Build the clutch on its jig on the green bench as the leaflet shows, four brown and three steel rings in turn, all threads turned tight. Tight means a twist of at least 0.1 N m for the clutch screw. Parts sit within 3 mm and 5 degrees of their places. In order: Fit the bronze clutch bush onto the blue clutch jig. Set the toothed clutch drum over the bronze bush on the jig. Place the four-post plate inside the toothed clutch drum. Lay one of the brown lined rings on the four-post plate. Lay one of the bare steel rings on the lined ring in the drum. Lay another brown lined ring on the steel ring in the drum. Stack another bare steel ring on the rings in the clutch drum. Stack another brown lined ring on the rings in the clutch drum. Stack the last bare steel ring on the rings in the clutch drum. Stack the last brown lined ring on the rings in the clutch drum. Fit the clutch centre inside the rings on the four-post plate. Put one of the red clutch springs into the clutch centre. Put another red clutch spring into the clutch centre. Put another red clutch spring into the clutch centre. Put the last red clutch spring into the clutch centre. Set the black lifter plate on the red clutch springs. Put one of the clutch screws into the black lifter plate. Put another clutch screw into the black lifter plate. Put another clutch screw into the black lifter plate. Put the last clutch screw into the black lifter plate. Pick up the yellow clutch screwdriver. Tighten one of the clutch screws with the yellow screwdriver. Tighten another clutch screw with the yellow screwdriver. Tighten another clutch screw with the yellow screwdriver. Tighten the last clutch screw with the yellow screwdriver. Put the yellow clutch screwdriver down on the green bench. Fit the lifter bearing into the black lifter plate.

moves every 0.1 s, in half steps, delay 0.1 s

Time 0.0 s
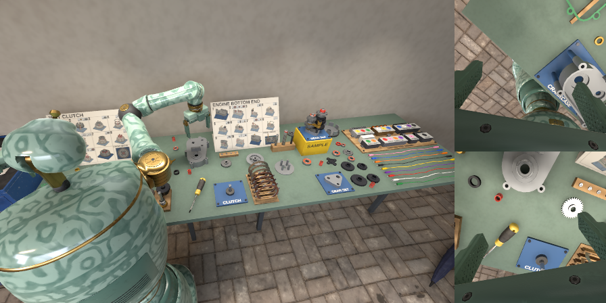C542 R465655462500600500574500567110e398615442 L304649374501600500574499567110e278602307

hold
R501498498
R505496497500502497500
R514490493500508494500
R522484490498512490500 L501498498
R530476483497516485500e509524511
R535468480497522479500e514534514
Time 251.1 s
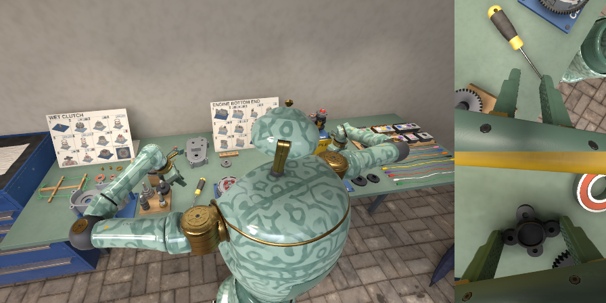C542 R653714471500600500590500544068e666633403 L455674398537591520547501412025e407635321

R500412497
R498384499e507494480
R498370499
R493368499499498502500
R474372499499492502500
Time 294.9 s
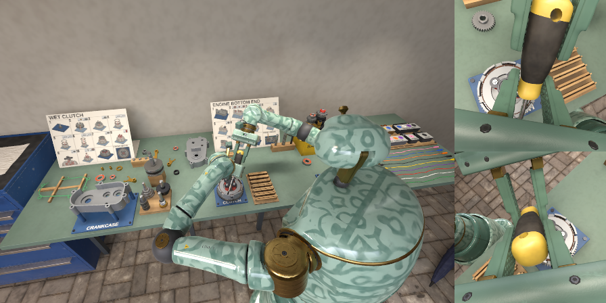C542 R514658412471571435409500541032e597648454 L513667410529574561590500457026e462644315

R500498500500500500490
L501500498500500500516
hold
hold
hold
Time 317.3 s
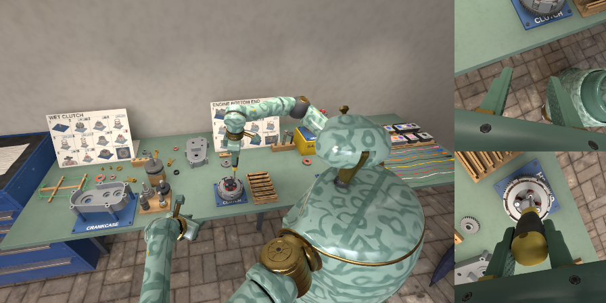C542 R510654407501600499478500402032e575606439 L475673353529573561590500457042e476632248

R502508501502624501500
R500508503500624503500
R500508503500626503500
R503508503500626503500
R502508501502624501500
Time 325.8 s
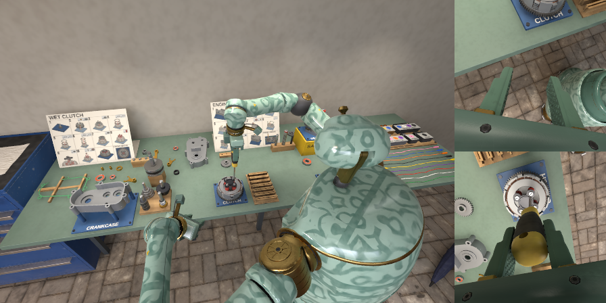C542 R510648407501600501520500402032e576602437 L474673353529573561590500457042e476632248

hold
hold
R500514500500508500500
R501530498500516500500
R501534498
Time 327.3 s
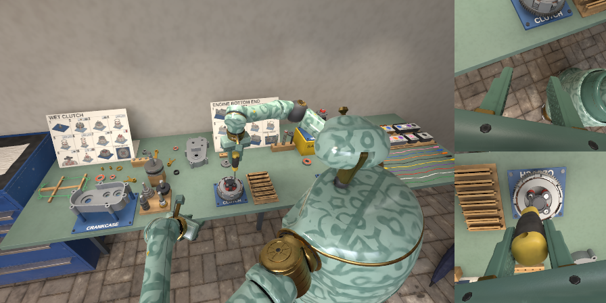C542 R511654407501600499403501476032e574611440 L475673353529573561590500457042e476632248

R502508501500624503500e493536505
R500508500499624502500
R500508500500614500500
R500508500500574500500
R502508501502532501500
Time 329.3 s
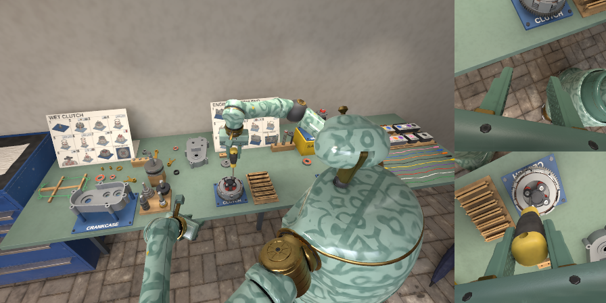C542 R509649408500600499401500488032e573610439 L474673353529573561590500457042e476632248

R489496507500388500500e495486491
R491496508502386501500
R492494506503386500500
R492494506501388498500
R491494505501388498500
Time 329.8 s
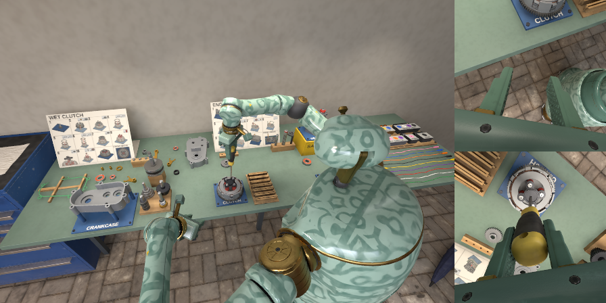C542 R506649410501600500457500410032e573605437 L474673353529573561590500457042e476632248

R489496507500386500500
R491494508500386500500
R492496506501386498500
R492494506501388498500
R491494505501386498500
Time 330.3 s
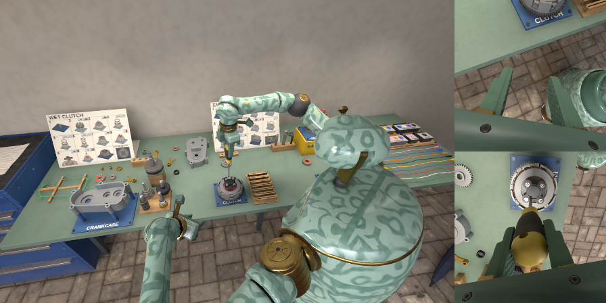C542 R503648412501600501554500416032e573600434 L474673353529573561590500457042e476632248

R491496505500388500500
R491496505500392500500e494500495
R495496506501414498500
R496496505501438498500
R499498502500466500500
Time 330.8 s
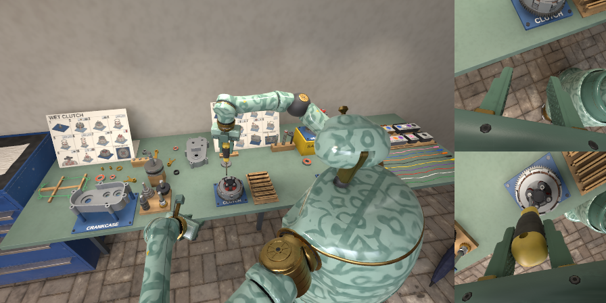C542 R501647413500600501599500489032e571599432 L474673353529573561590500457042e476632248

hold
hold
hold
R498506499500536500500
R497512497499574502500
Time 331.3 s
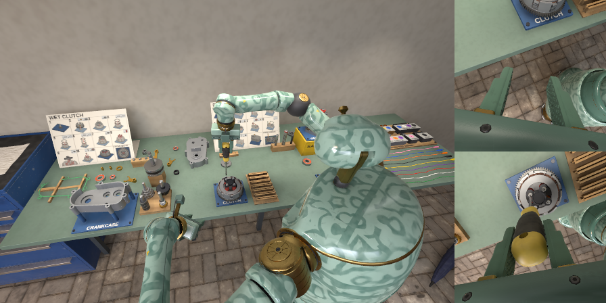C542 R501647414500600501600500497032e571599431 L474673353529573561590500457042e476632248

R498518499499592502500
R500520500499586502500
R500522500499554502500
R500520500500528500500
R502514501500550500500
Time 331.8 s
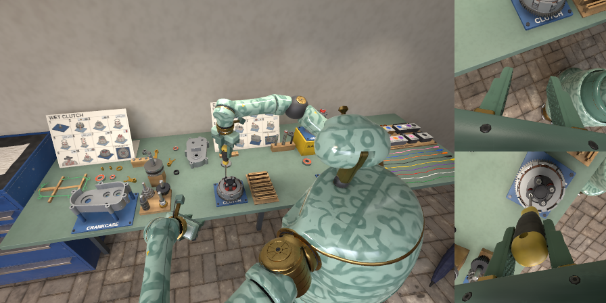C542 R500652413500600500578500438032e571602433 L474673353529573561590500457042e476632248

R499504502500590503500
R500502503500614503500
R500502503499618502500e498516506
R500502503499618502500
R502502501499618502500
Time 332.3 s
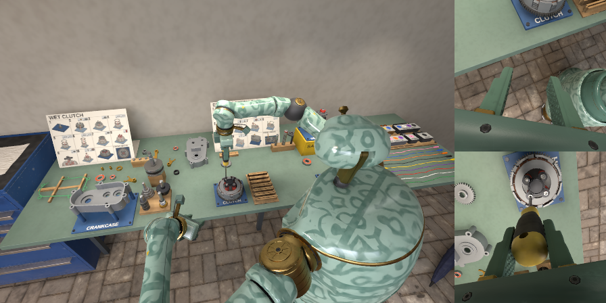C542 R500653414500600500505500400032e570605434 L475673353529573561590500457042e476632248

R503502503499616502500
R503502503500618503500
R503504503499620502500e499520507
R503504500500620500500
R503504500500618500500
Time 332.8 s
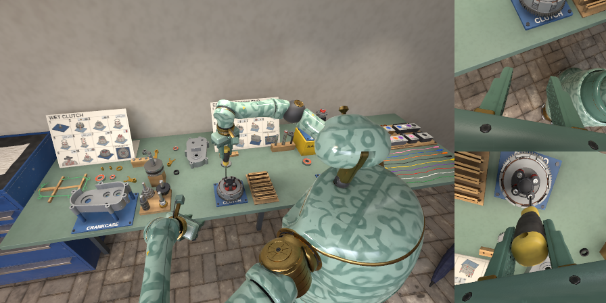C542 R500653414500600500416500446032e570608435 L474673353529573561590500457042e476632248

R503504500500618500500
R503504500499618502500
R503504500499618502500e498524506
R504504498500618500500
R503504500500618500500
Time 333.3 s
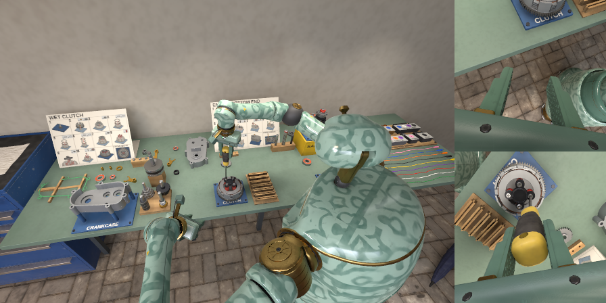C542 R501653414499600500412499547032e569613436 L475673353529573561590500457042e476632248

R503504500500618500500
R504504498499618502500
R503506497499618502500e488530498
R501504498498610499500
R501496498498572499500
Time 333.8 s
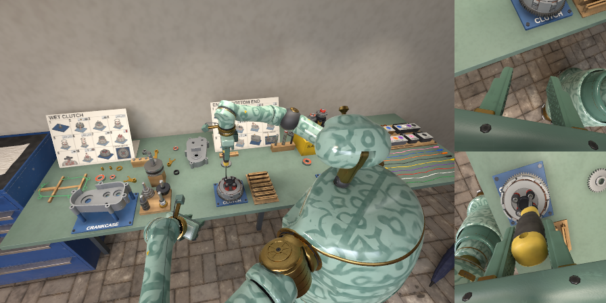C542 R501653414499600501496499600032e568618436 L475673353529573561590500457042e476632248

R501486498498522499500
R503484500500454500500
R502488501501404498500
R502494501501380498500
R500494503501378498500
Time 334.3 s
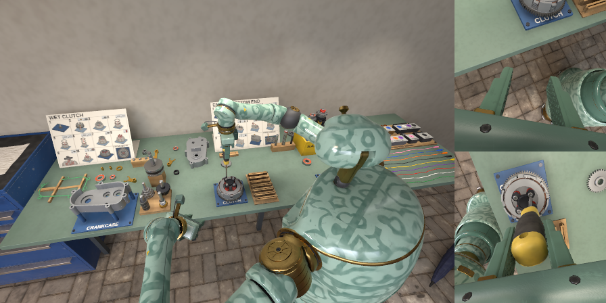C542 R501651414500600500474500596032e568616436 L475673353529573561590500457042e476632248

R500494503501376498500
R500492503501374498500
R499492502500376500500e504484498
R499494502500374500500e500486497
R500496500501376498500
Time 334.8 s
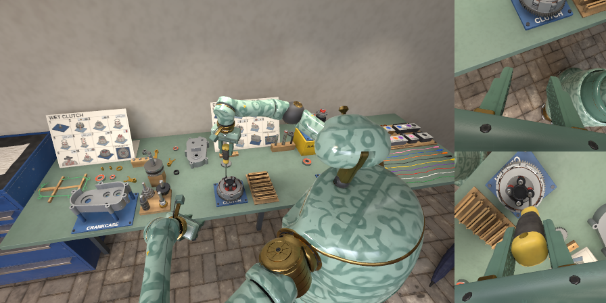C542 R501650414500600500402500519032e569610435 L474673353529573561590500457042e476632248

R500494500501376498500
R498494499501374498500
R498494499501374498500
R498494499501374498500
R500494497500374500500
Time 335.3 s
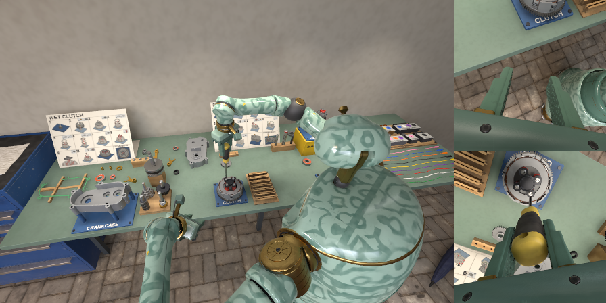C542 R500649414500600501440501420032e570605434 L474673353529573561590500457042e476632248

R500494497500374500500
R500494497501374498500
R501494498501374498500e501490496
R503494497501374498500
R503494497501376498500
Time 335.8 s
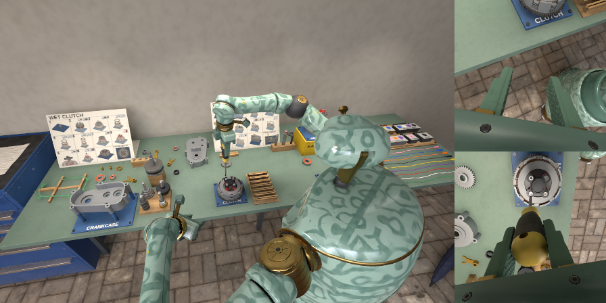C542 R500648414500600500547500412032e570601432 L474673353529573561590500457042e476632248

R503494497501376498500
R501494498501374498500
R501494498501382498500
R503496500501424498500
R501498498498470499500
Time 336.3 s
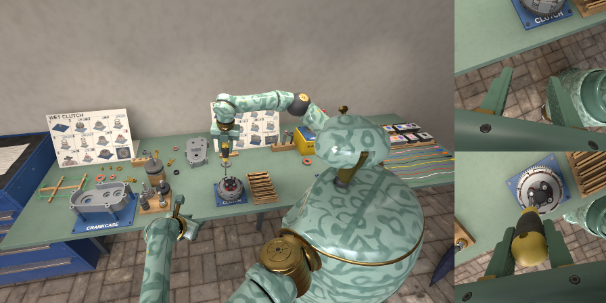C542 R500647413499600501600501498032e571598431 L474673353529573561590500457042e476632248

hold
R501500498500500500500
hold
hold
R502514501500498500500
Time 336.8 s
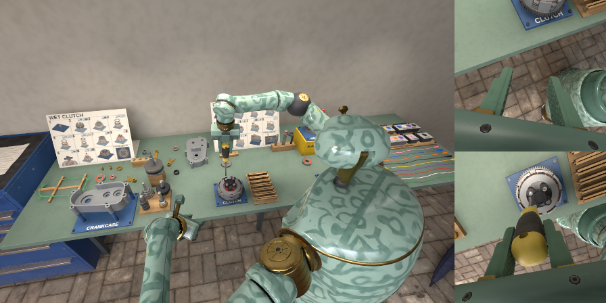C542 R500647413500600500600500504032e571598431 L474673353529573561590500457042e476632248

R502530501
R502534501500498500500
R500526500502506501500
R500514500500546500500e498516506
R500504500499588502500e493516505
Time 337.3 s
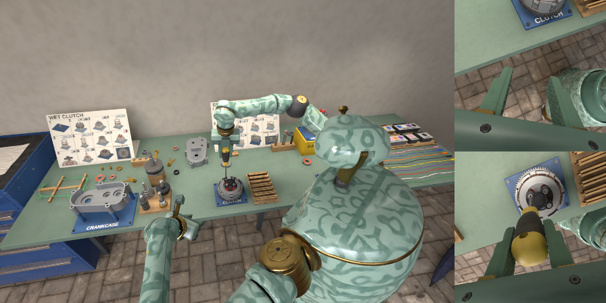C542 R501653413500600501600500500032e571601433 L474673353529573561590500457042e476632248

R499502502499610502500
R499502502500614503500
R499502502499616502500
R500502503499616502500
R500502503499616502500
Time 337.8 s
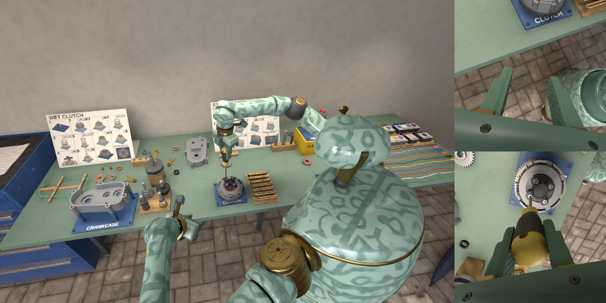C542 R500653414500600500556500417032e570604433 L475673353529573561590500457042e476632248

R502502501500616503500
R502502501500616503500e496518507
R502502501499616502500
R502502504499618502500
R503502503499618502500
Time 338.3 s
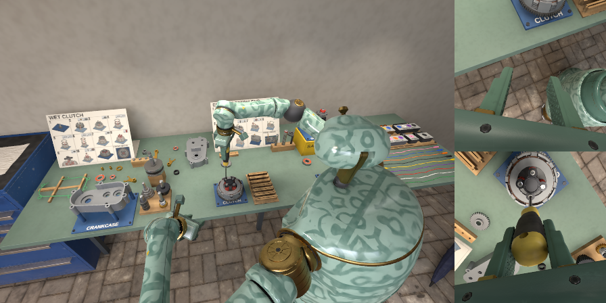C542 R500653414500600500458500409032e570607435 L474673353529573561590500457042e476632248

R504502501499616502500
R503502500500616500500
R503504500500616500500
R503504500500616500500e495522503
R503504500500616500500
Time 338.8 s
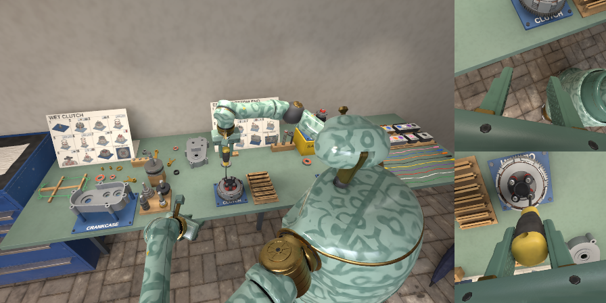C542 R501653414500600500401500489032e570610436 L474673353529573561590500457042e476632248

R503504500499618502500
R504504498499618502500
R504504498499616502500
R501504498498616499500
R501504498498614499500
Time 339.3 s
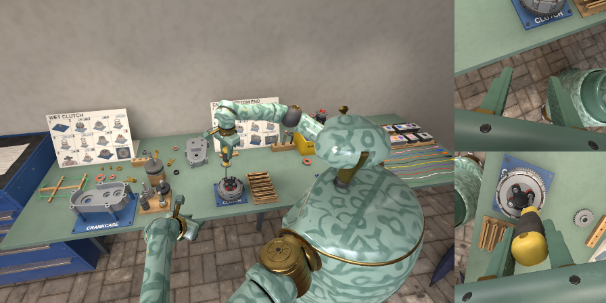C542 R501653414499600500440499580032e569615437 L475673353529573561590500457042e476632248

R503504497500616500500e491528498
R503504497499610502500
R501496498497570500500
R500486500498520499500
R500484500501456498500
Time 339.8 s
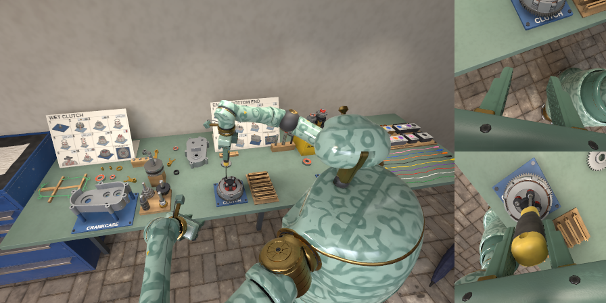C542 R501653414499600500517500599032e567620436 L474673353529573561590500457042e476632248

R503488500501406498500
R503494503501382498500
R500494503500376500500
R500492503500376500500
R500492500501376498500
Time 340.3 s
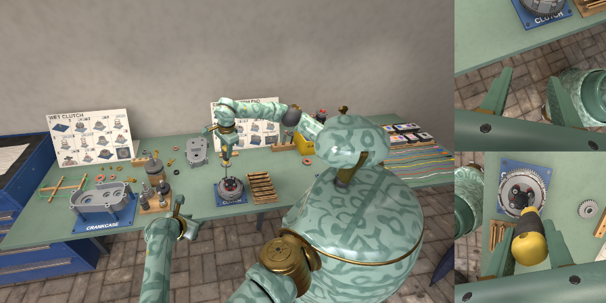C542 R501651414499600500434500576032e569614436 L474673353529573561590500457042e476632248

R500494500501376498500
R499494502501376498500e500486494
R499494502501374498500
R500494500501374498500
R498494499501376498500
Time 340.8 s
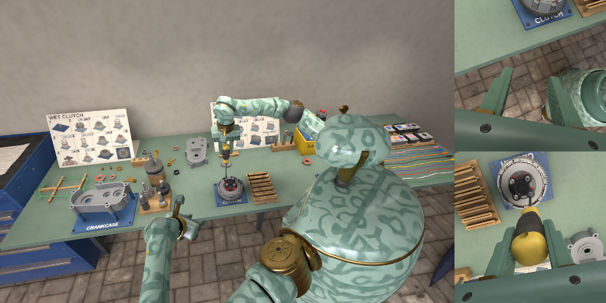C542 R501650414500600500404500474032e569609435 L474673353529573561590500457042e476632248

R498494499500376500500
R498494499500374500500
R501494498501374498500
R500494497501376498500
R500494497501374498500
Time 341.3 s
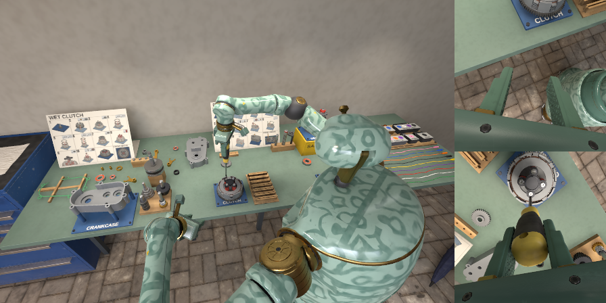C542 R500649414500600501481501402032e570603433 L474673353529573561590500457042e476632248

R500494497501374498500
R501494498501374498500e504494498
R503494497501374498500
R501494498501376498500
R501494498501374498500
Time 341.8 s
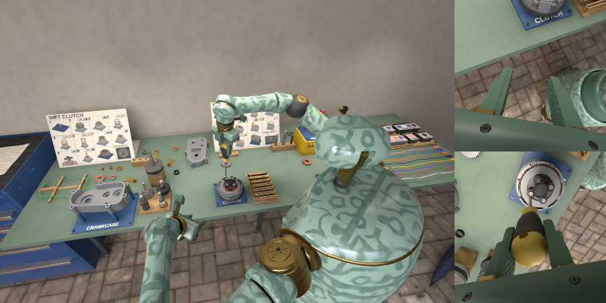C542 R500648414500600501581501441032e571600432 L474673353529573561590500457042e476632248

R503496497500384497500
R504496498500426497500
R503498500500470500500
hold
hold
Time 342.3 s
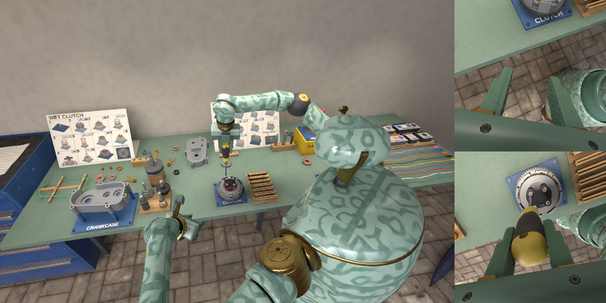C542 R501647413500600501600500504032e571598431 L474673353529573561590500457042e476632248

R500514500
R500530500
R502534501
R502526501500508500500
R500514500500550500500
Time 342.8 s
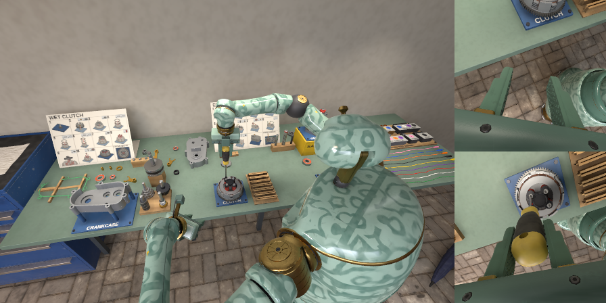C542 R501653413500600500600500503032e571601433 L474673353529573561590500457042e476632248

R500504500499596502500
R500502500500620503500
R499502502500624503500e499518507
R500502503499624502500
R500502503499626502500
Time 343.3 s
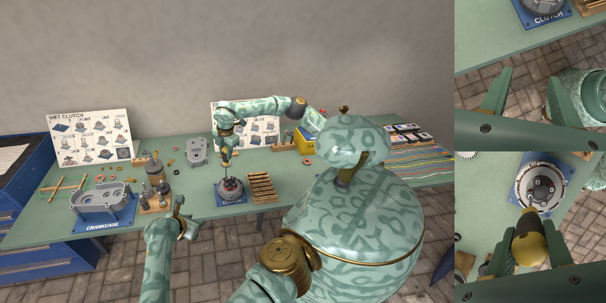C542 R500654413500600501565500424032e571604433 L475673353529573561590500457042e476632248

R500502503499626502500
R502502501499626502500
R502502501499624502500
R503502503499626502500
R503502503499626502500
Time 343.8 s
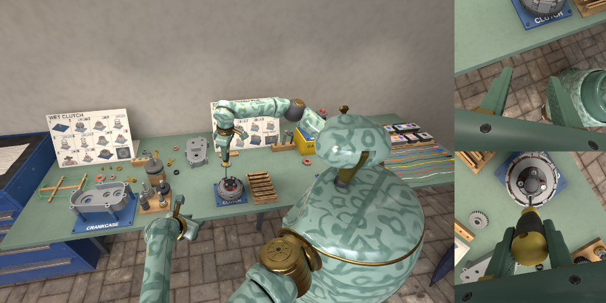C542 R500653414500600500460500408032e570607435 L475673353529573561590500457042e476632248

R503502503500626500500e496520505
R503504500500626500500
R503504500500626500500
R504504498500624500500
R504504498500624500500
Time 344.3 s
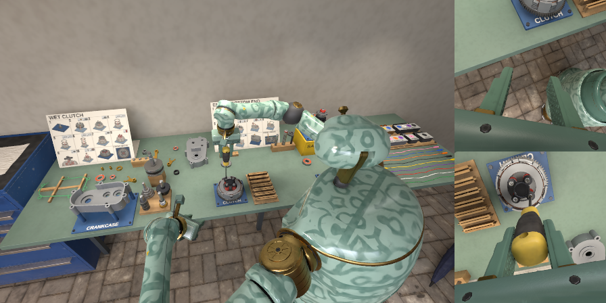C542 R501653414500600500400500496032e570611436 L474673353529573561590500457042e476632248

R504504498500626500500
R503504500499628502500e490530502
R503504500499626502500
R503504497499624502500
R503504497498626499500
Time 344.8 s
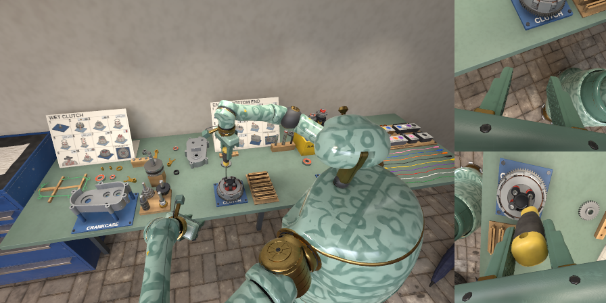C542 R501653414499600500453499588032e569617437 L474673353529573561590500457042e476632248

R503504497498618499500
R501496498498576499500
R501486498498520499500
R503484500498456499500
R503488500501406498500
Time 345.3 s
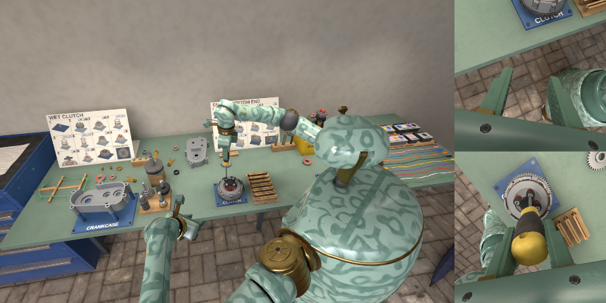C542 R501652414500600500513500599032e567619436 L474673353529573561590500457042e476632248

R502494501501380498500
R500494503500376500500
R500494503500376500500
R500492503501374498500e505480497
R499492502501374498500e504484495
